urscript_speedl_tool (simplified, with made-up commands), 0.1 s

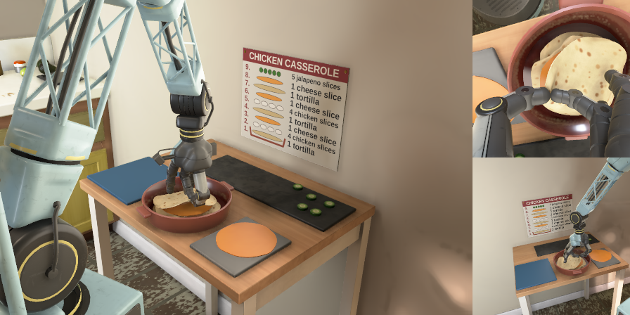R -103 575 1034, 0 100 0, -46 -1 89, 0, tips 0 -14 158, 30 94 176, 0 9 160, -30 95 176. Base. Camera 1496, 1 40 92, 100 -2 0

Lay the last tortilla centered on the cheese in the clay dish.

speedl(in_tool([-0.002, -0.051, 0.000, 0.00, 0.00, 0.00]), a=5)
rq_move(255)
set_thumb([0.000, 0.000, 0.000])
set_index([0.000, 0.000, 0.000])
set_middle([0.000, 0.000, 0.000])
set_ring([0.000, 0.000, 0.000])
set_base([0.000, 0.000, 0.00])
